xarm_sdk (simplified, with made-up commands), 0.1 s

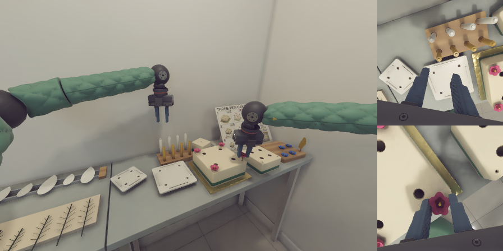R 722 -198 123, 18 1 -98, 9 -100 0, 28. L 804 186 252, 0 0 -100, -1 -100 0, 34. Base. Head 4 20. Camera 155 7 467, 93 7 -35, 8 -100 0
right.set_servo_cartesian([721.9, -198.0, 122.8, 179.7, -10.2, 5.0])
right.set_gripper_position(215)
left.set_servo_cartesian([804.0, 186.3, 252.5, -179.9, -0.2, -0.5])
left.set_gripper_position(259)
base.move(0.0, 0.0, 0.0)
head.move(4.4, 19.8)

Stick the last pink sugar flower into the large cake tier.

right.set_servo_cartesian([721.8, -198.4, 112.5, 179.8, -10.2, 5.1])
right.set_gripper_position(190)
left.set_servo_cartesian([804.1, 186.2, 252.3, -179.9, -0.2, -0.5])
